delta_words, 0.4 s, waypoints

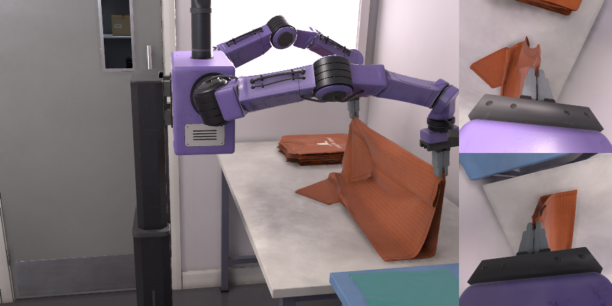R 578 487 1326, 14 99 3, -98 14 -15, 5. L 483 488 1945, 14 99 3, 98 -15 15, 6. Base. Camera 744, 0 31 95, 100 -1 0

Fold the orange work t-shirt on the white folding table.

R left 9 down 7 near 2 tipright 2 open 2 L left 10 down 6 near 1 tipright 1 open 1 B500500500
